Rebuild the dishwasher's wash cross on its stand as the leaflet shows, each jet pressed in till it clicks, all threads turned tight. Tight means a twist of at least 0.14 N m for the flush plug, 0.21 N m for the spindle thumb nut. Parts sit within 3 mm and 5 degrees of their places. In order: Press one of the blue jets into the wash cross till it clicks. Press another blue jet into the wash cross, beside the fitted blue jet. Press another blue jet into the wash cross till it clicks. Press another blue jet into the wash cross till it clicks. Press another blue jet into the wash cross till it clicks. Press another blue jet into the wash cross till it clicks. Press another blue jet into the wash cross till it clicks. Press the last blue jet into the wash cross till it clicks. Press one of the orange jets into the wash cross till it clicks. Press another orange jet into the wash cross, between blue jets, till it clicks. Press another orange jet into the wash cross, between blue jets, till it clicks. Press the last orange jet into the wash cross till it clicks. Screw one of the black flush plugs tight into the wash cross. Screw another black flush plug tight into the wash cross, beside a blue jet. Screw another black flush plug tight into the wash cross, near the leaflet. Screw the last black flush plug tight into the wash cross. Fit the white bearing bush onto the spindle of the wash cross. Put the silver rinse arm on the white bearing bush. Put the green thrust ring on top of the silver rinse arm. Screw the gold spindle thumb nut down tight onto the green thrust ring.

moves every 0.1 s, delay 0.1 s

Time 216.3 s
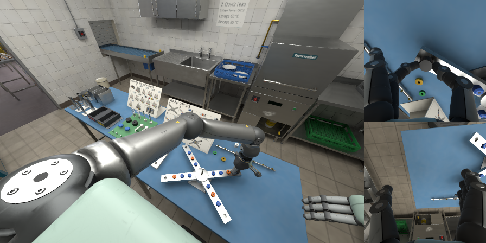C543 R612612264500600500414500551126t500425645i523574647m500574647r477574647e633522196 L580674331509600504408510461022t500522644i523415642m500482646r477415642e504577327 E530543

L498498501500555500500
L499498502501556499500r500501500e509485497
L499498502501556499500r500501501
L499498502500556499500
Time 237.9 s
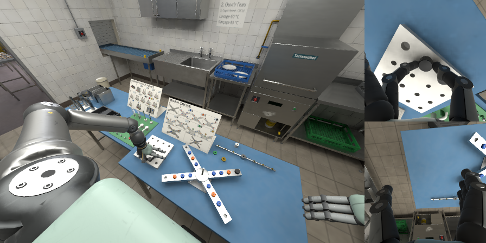C543 R613612264500600500414500551126t500425645i523574647m500574647r477574647e634522196 L443686356509600501401509489025t500523645i523397629m500480647r477397629e390565324 E530543

Lt500491497i500506505m500514495r500506505
Lt500491497i500506505r500506505
Li500506505r500506505
Li500506505r500506505
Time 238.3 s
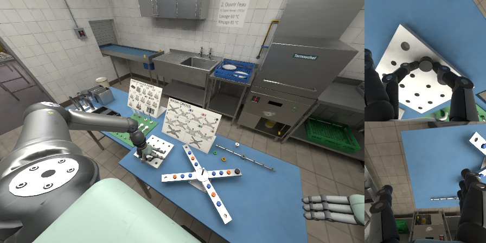C543 R613612264500600500414500551126t500425645i523574647m500574647r477574647e634522196 L443686356509600501401509489023t500522644i523404635m500482646r477404635e390565324 E530543

Li500507505r500507505
hold
hold
L500493499
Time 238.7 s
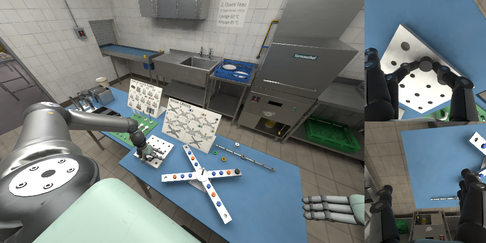C543 R613612264500600500414500551126t500425645i523574647m500574647r477574647e634522196 L443686356509600501401510489023t500522644i523411640m500482646r477411640e390565324 E530543

L500485499i500502501r500502501
L501477498
L504472495
L518474486i500503501r500503502
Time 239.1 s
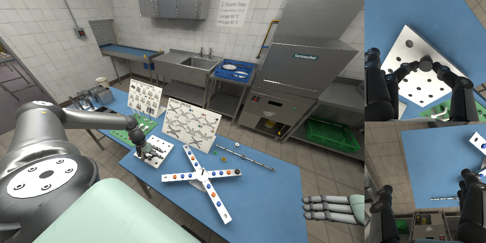C543 R613612264500600500414500551126t500425645i523574647m500574647r477574647e634522196 L444679355510600501401510489023t500522644i523413641m500482646r477413641e388563322 E530543

L533478475500499500500
L542481469500498500500i500504502
L545484466500497500500i500505503r500501500
L545486465e526506522
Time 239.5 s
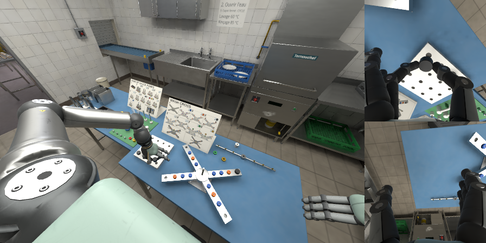C543 R613612264500600500414500551126t500425645i523574647m500574647r477574647e634522196 L459670345510599502401510487023t500522644i523417643m500482646r477416643e389562323 E530543

L546488465499498500500e531507526
L545490466499498500500i500501500r500502501e539511527
L546492465499498500500r500504502e546513528
L546495464500498500500e553513528
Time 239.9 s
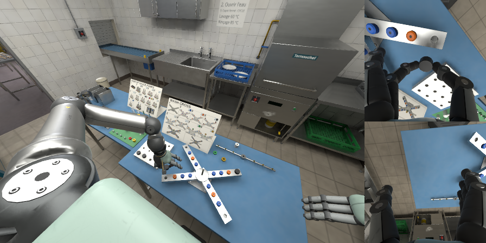C543 R613612264500600500414500551126t500425645i523574647m500574647r477574647e634522196 L479665330509600502402510484023t500522644i523421645m500482646r477417643e401566333 E530543

L545497465500498500500i500502500e560512525
L546498464499498500500e567509522
L547499464499497500500e574502519
L547499463500497500500r500502500e581493515
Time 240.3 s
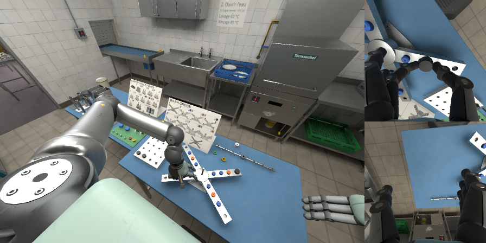C543 R613612264500600500414500551126t500425645i523574647m500574647r477574647e634522196 L502664313509600502402510480023t500522644i523423645m500482646r477420644e436571347 E530543

L545499464500498500500e582486507
L546499464500498500500e579491498
L545498465500498500500e573494490
L544498464499498500500e569491484
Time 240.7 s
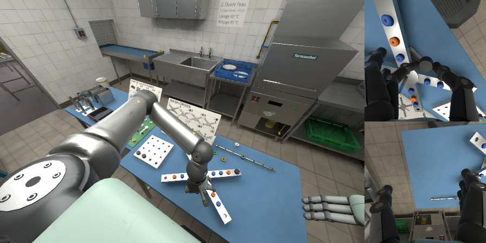C543 R612612264500600500414500551126t500425645i523574647m500574647r477574647e633522196 L520664300509600503403509478023t500522644i523423645m500482646r477422644e462567348 E530543

L544499465499498500500e562497479
L543499466500498499500e554504475
L540499468500498499500
L533499474e537500477
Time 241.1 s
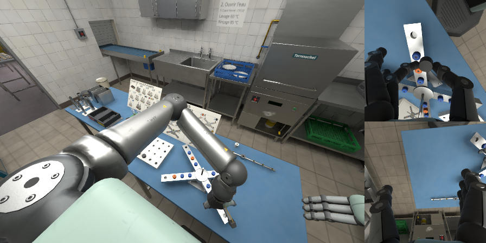C543 R612612264500600500414500551126t500425645i523574647m500574647r477574647e633522196 L540664285509600503404509474023t500522644i523423645m500482646r477422644e490566339 E530543

L523499481500499500500e530490481
L511498490e517490489
L502499497e505495497
hold
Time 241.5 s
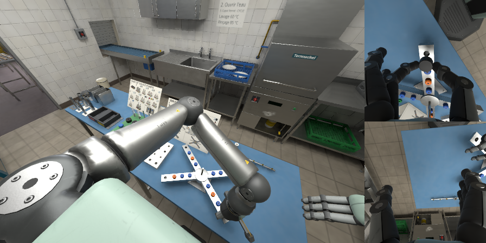C543 R612612264500600500414500551126t500425645i523574647m500574647r477574647e633522196 L548664279508600503404509473023t500522644i523423645m500482646r477422644e503564331 E530543

L498499500
hold
hold
hold
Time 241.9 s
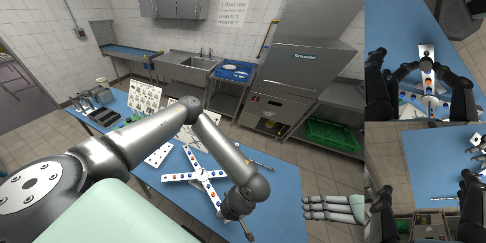C543 R612612264500600500414500551126t500425645i523574647m500574647r477574647e633522196 L549664279509600503404509473023t500522644i523423645m500482646r477422644e504563331 E530543

L498500500
hold
hold
hold
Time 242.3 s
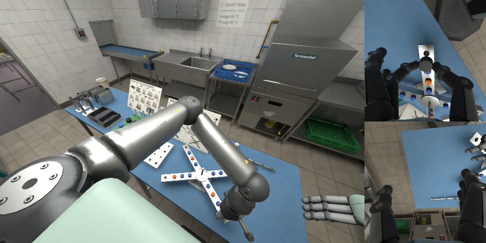C543 R612612264500600500414500551126t500425645i523574647m500574647r477574647e633522196 L548664279509600503404509473023t500522644i523423645m500482646r477422644e503563331 E530543

hold
L500506499
L501512499500500499500
L501513500
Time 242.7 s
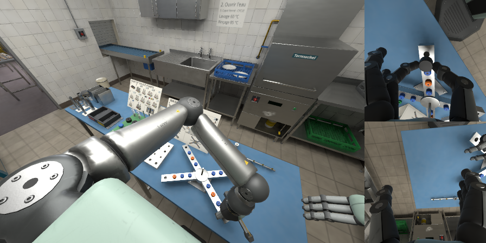C543 R612612264500600500414500551126t500425645i523574647m500574647r477574647e633522196 L549667279509600503404510473023t500522644i523423645m500482646r477422644e503566331 E530543

L499512500
L499510499
L499508499
L499507500
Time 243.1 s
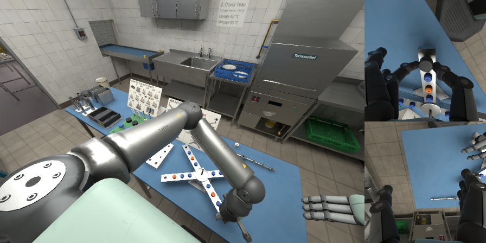C543 R612612264500600500414500551126t500425645i523574647m500574647r477574647e633522196 L549671279509600503404510473023t500522644i523423645m500482646r477422644e503568330 E530543

L498507500
hold
hold
hold
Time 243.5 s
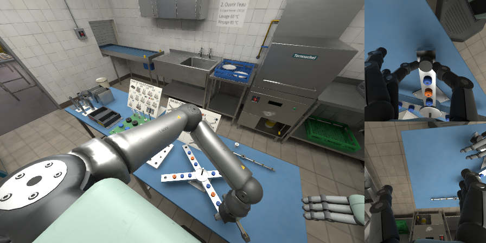C543 R612612264500600500414500551126t500425645i523574647m500574647r477574647e633522196 L549674279509600503404510473023t500522644i523423645m500482646r477422644e503570330 E530543

L499500499500514500500t500487495i500499500m500518493
L499501499500530500500t500486495m500520492r500500501e500489503
L499501499500542499500
L499500499500550499500t500486495r500501501
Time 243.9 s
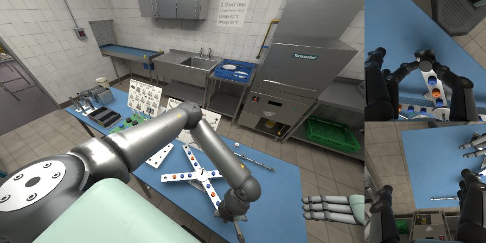C543 R612612264500600500414500551126t500425645i523574647m500574647r477574647e633522196 L549674279510600500401510503022t500522644i523422645m500482646r477421645e503568330 E530543

L499499499500552500500e503482501
L499499499500552500500
L499499498500553500500e509481495
L498499498500553499500
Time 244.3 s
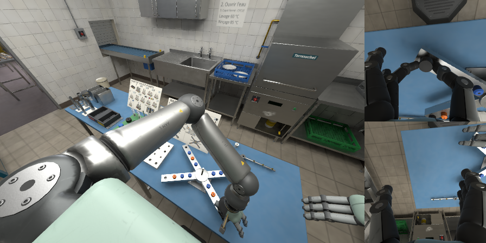C543 R612612264500600500414500551126t500425645i523574647m500574647r477574647e633522196 L549674279506600492440509579022t500522644i523422645m500482646r477422645e506558330 E530543

L498500498500553499500e508490493
Re501499502 L498500498500553500500e507498494
L498499498500553500500e505506495
L498500499500552500500e505508495
